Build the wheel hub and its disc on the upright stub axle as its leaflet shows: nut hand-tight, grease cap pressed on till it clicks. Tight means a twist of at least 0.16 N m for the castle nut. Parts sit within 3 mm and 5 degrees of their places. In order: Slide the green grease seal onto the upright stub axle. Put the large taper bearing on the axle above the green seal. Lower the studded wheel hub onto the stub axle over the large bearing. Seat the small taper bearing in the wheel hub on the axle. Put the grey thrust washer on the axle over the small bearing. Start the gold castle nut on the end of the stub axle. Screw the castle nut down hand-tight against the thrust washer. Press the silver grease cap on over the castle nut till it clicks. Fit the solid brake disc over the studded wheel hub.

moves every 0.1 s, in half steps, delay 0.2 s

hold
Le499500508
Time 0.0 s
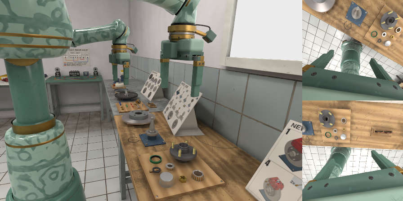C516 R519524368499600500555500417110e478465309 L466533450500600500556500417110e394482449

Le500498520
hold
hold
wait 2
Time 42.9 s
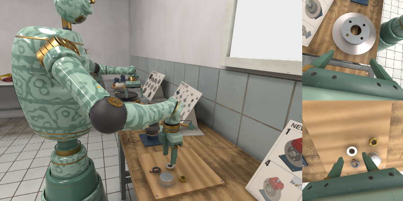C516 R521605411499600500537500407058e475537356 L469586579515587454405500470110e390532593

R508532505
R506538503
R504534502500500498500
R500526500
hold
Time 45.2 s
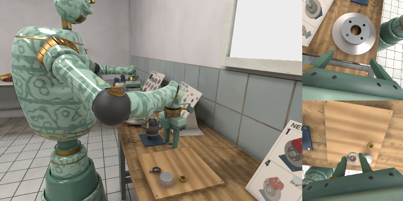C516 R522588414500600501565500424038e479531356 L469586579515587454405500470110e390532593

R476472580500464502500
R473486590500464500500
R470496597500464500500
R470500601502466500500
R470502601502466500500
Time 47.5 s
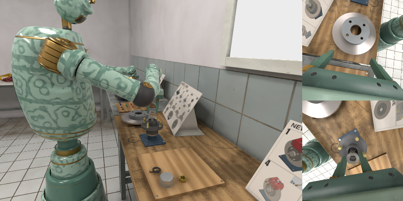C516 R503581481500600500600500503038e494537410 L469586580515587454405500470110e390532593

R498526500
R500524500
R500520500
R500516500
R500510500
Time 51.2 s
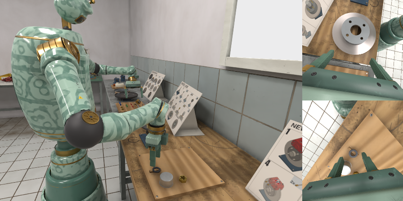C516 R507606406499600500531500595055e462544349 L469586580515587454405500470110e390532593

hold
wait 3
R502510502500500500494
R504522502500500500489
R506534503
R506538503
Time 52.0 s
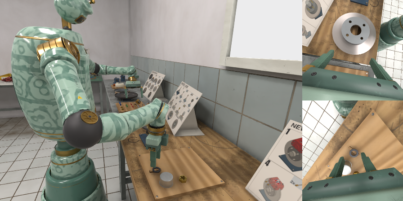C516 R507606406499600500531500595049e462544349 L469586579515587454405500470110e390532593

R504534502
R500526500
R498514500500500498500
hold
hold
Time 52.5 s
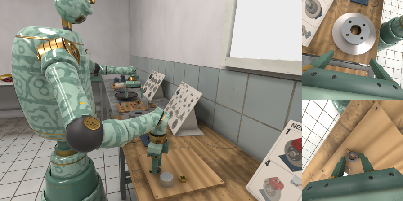C516 R508615406499600500531500595044e461549352 L469586579515587454405500470110e390532593

R500498500500500500478
hold
hold
hold
hold
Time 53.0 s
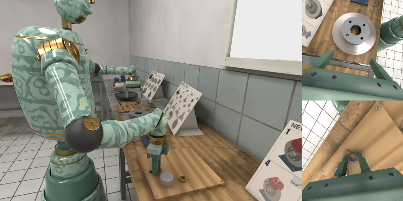C516 R508616406500600500531500595033e461549352 L469586579515587454405500470110e390532593

hold
R500484500
R500462500
R498432500
R498408502
R499396510
R498396524
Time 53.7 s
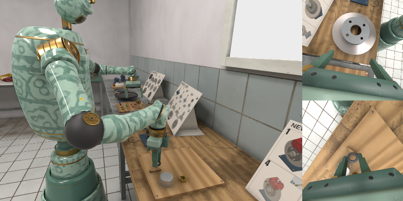C516 R508605406500600501531499595033e462545350 L469586579515587454405500470110e390532593

R495408550
R492426576
R492454596e559510570
R491476608e558518584
R491492610e553520592
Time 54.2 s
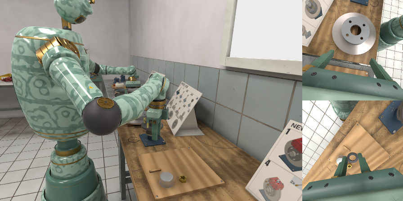C516 R507582419500600500531500595033e472537353 L469586579515588454405500470110e390532593

R491500612
R491504612
R491504612
R491502612
R491502610e516510604
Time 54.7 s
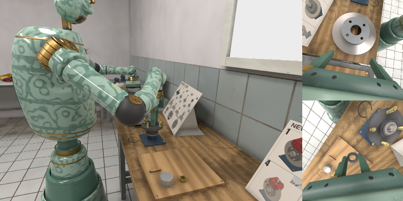C516 R505581451499600500531501595033e488541382 L469586580514588454405500470110e390532593

R491504610e505512605
R490504601e500508597
R492502578
R495502550
R500500524
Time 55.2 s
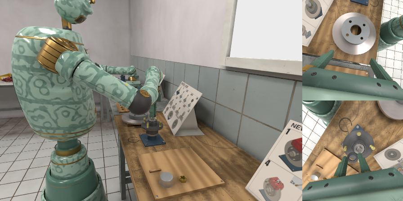C516 R503582476499600499531501595033e491542404 L469586580514587454405500470110e390532593

R499500506
hold
hold
hold
hold
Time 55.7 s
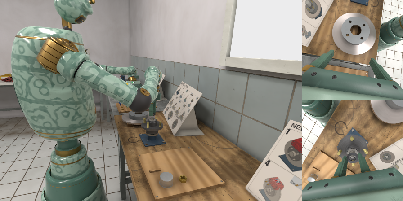C516 R503583481500600500531500595033e491542410 L469586580515587454405500470110e390532593

hold
R500510500
R500522500498500498500
R498526500
R498526498
R498522498
R500518500
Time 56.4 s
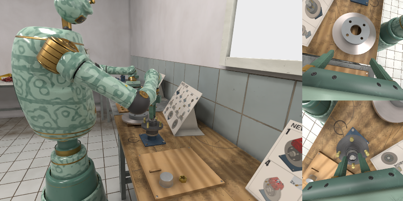C516 R503587481500600499531501595033e489545411 L469586580515587454405500470110e390532593

R500510500
hold
hold
R500498500500500500510
hold
hold
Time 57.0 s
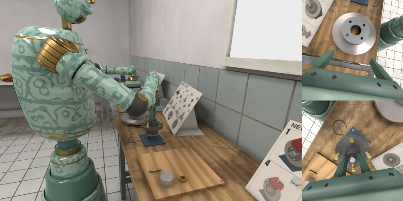C516 R503590481500600499531500595033e488547411 L469586580515587454405500470110e390532593

hold
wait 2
R500482500
R500464496500496500500
R507450475500490500500
R515450451500486500500e518474458
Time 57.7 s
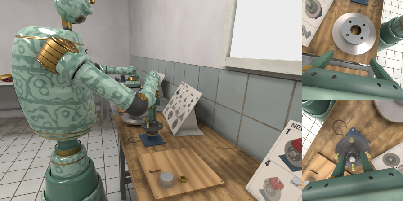C516 R503589481500600499531500595043e488546411 L469586580515587454405500470110e390532593

R526478424500486502500e505496434
R532512405500486502500e488516418
R535532395500488502500e475526411
R535534395500488500500e471524415
R535534395498488500500e466522420
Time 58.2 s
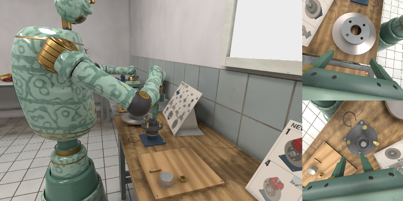C516 R509583463500600500519500598043e489545393 L469586580515587454405500470110e390532593

R535534395498486500503
R535532395500486500500
R535534395500488500500
R535534395500488500500
R535532397500488500500
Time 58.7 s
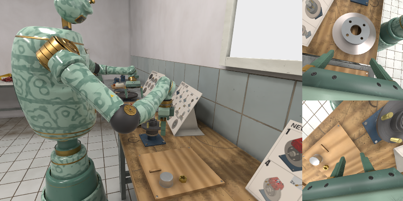C516 R517591438500600500508500600046e481548377 L469586580515587454405500470110e390532593

R537532395498486500500e466504454
R537532395498486498500
R534532399500488498500
R532528405500488500500
R524522426500490500500
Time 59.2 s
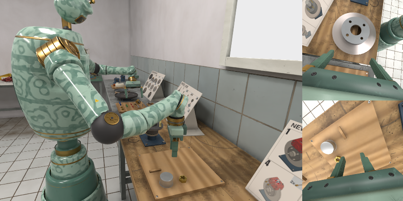C516 R527601408500600500496500600046e471549361 L469586579515587454405500470110e390532593

R517514451
R506508479
hold
R500498500
R500498500
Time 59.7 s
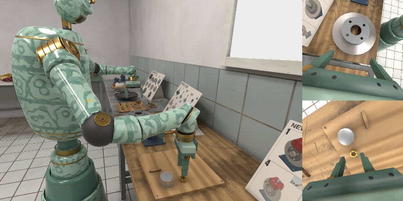C516 R532606394499600501490499600046e469548358 L469586579515587454405500470110e390532593

hold
R500500500500498500500
hold
hold
hold
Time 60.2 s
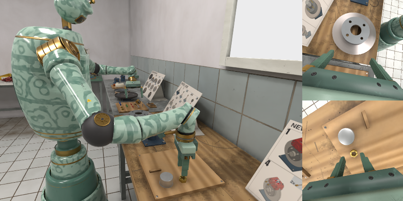C516 R532606394499600500490499599046e469548358 L469586579515587454405500470110e390532593

R502512502500500500496
R506526505500498500491
R506540505
R506544505498498498500
R502540502
R500530500
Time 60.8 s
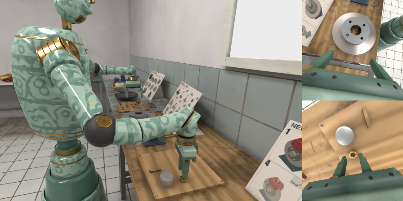C516 R533611394499600500489499599037e469550361 L469586580515587454405500470110e390532593

R500516500
hold
hold
R498500500500500500478
hold
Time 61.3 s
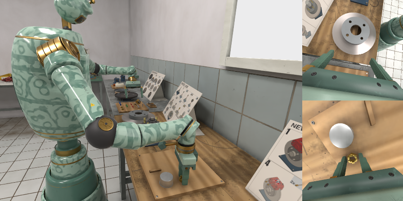C516 R534617395500600500488500599037e469552363 L469586579515587454405500470110e390532593

hold
hold
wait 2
R500482500500494500500
R500462500500486500500
R500434500500476500500
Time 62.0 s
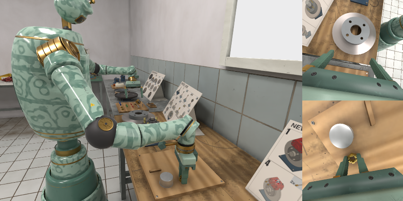C516 R533617395500600500488500599026e469552363 L469586580515587454405500470110e390532593

R498412500502468502500
R498402504502464502500
R497406510500462502500e515468487
R492416519500462502500
R487428531500462502500
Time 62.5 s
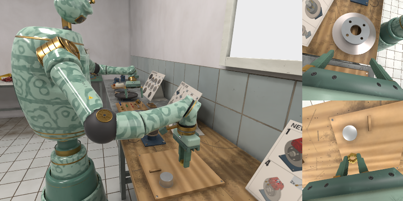C516 R533595396500600500459500591026e471544357 L469586579515587454405500470110e390532593

R484442543500462500500
R480454554500460500500
R475468568500460500500
R472480580500462502500
R467492589500462502500
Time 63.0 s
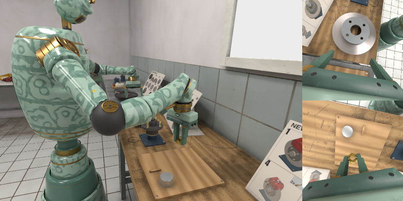C516 R530581406500600500433500574026e475540358 L469586579515587454405500470110e390532593

R464500595502462500500
R464502597502462500500e520524558
R464502599500462500500
R464504599500462500500
R464502599502462500500
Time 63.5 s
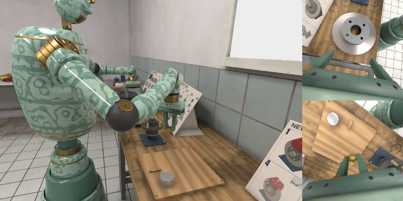C516 R521580430500600500411500546026e482542370 L469586579514588454405500470110e390532593

R462502597502462500500
R462502597502462500500e510516579
R464504599500462500500
R464502599500462500500e512498582
R464502597502464500500e508494579
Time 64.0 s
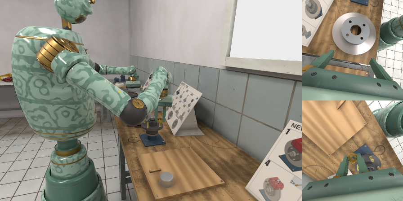C516 R512581456499600500401499512026e487546389 L469586579515588454405500470110e390532593

R467502589502466500500e498502576
R473502570502472500500
R481500546502482498500
R492500523502490498500
R495500506
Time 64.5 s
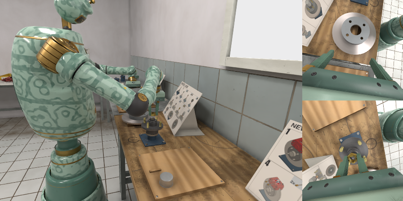C516 R504582480500600500402500482026e488546411 L469586580514587454405500470110e390532593

R498498498500500500500
R500498498
hold
hold
hold
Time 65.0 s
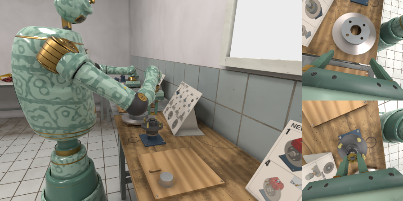C516 R503582481500600500402500480026e488547412 L469586580515587454405500470110e390532593

R500512500
R500524500
R500524498
R500518498
hold
R498500500500500500500
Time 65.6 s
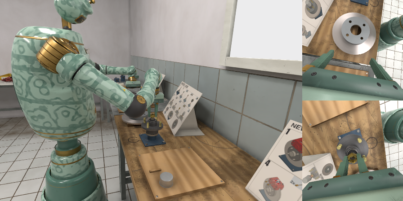C516 R504586481500600500402500480026e486549412 L469586580515587454405500470110e390532593

R496500500
hold
hold
hold
hold
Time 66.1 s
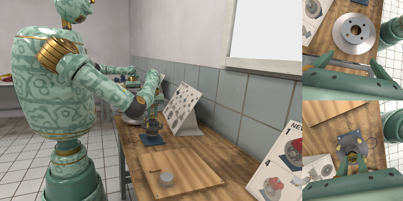C516 R503586481499600500402499480026e486549412 L469586580515587454405500470110e390532593

R500500500502500498500
hold
R500500500500500498500
R500500500
hold
R500500500
hold
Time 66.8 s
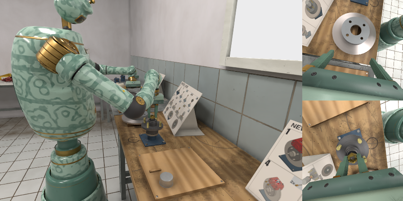C516 R503587481500600501402500480026e485550412 L469586579515587454405500470110e390532593

hold
R500502500
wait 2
R500502500500546500500
R500502500500592500500
R500502500500612500500e509488495
R500502500500614500500
R500502500500616500500
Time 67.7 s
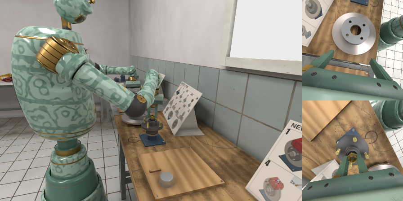C516 R503587481500600500405500532026e487548411 L469586579515587454405500470110e390532592

R500502500500614500500
R498502500500614500500e508488497
R498502500500614500500
R498502500500614500500
R498502500500614500500
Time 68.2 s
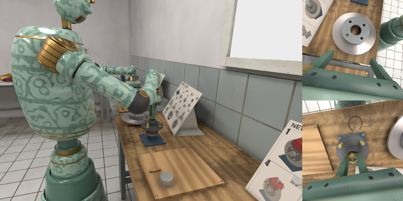C516 R503587480500600500470500595026e489544410 L469586580515587454405500470110e390532592

R498502500500612500500e508488499
R498502500500614500500
R498502500500614502500
R498502500500614502500
R498502500500614500500e506488497
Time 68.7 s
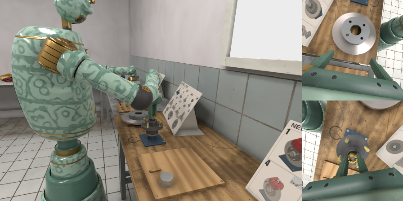C516 R503587480500600500575501566026e493539409 L469586579515587454405500470110e390532593

R498502500500614500500
R498502500500614502500
R498502500500612502500
R498502500500614500500e504490496
R498502500502614500500
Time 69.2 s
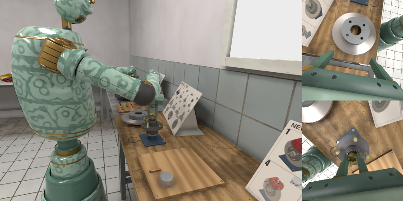C516 R503587480499600500595501469026e495534408 L469586579515587454405500470110e390532593

R498502500502614502500
R498502500500612502500
R498502500500614500500
R500502500502610500500e504490498
R500502500502592500500
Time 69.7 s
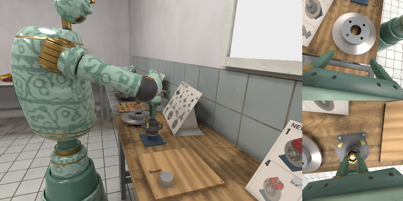C516 R503587480499600500521500402026e497530408 L469586580515587454405500470110e390532593

R500502500502570500500
R500502500502540500500
hold
hold
hold
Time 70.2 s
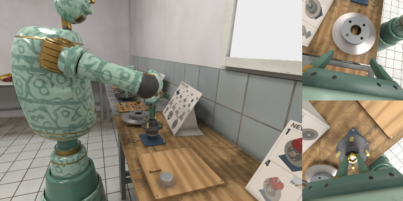C516 R503587480500600501468500405026e497528408 L469586580515587454405500470110e390532593

R500500500500500500500
hold
hold
hold
R500500500500500500500
hold
hold
hold
R500500500500500500510
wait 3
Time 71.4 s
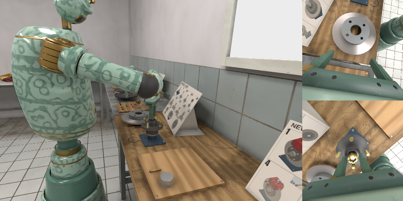C516 R503587480500600500468500405036e497528408 L469586580515587454405500470110e390532593

R498498500502488500500
R498500500502448500500
R498502500500408500500
R500500500500390500500
R500498500500386500500
R500500498500386500500e492522501
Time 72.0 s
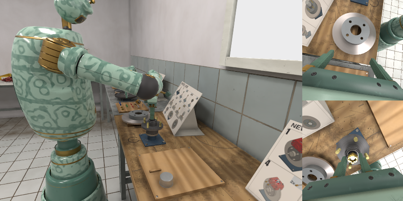C516 R503587481499600501503501400036e497529408 L469586580515587454405500470110e390532593

R498502498500386500500
R500500500500388498500
R500498500500386498500
R498498498500386500500
R498500500500386500500e490520503
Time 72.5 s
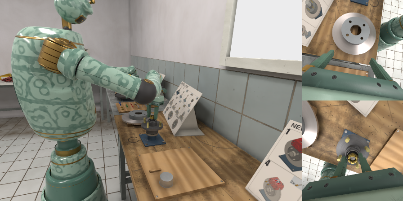C516 R503588481498600500588501452036e495534408 L469586579515587454405500470110e390532593

R500500500500386498500
R500500500500386498500
R500498500500386500500
R500500500500386500500e490520503
R500500498500388500500
